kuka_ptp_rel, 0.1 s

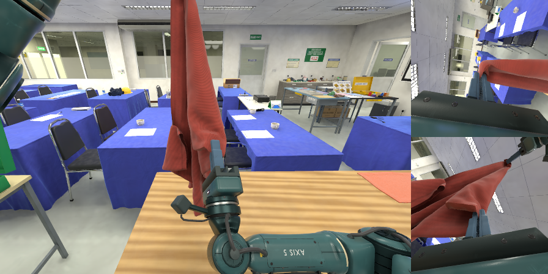R joints 61 24 -85 122 -59 -86 5, 471 -21 1274, 83 7 55, -52 -24 82, 3. L joints 124 9 -58 55 46 -77 -54, 616 70 1629, 98 -9 -20, -19 2 -98, 4. Torso joints 493. Base. Head 0 24. Camera 122 0 1455, 91 0 -41, 0 -100 0

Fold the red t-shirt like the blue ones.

R: PTP_REL {A1 0.00, A2 1.53, A3 1.64, A4 2.30, A5 3.12, A6 1.18, A7 1.42}
R: GRIP(0.0)
L: PTP_REL {A1 -0.75, A2 0.92, A3 0.42, A4 0.65, A5 0.64, A6 0.60, A7 -0.86}
L: GRIP(0.0)
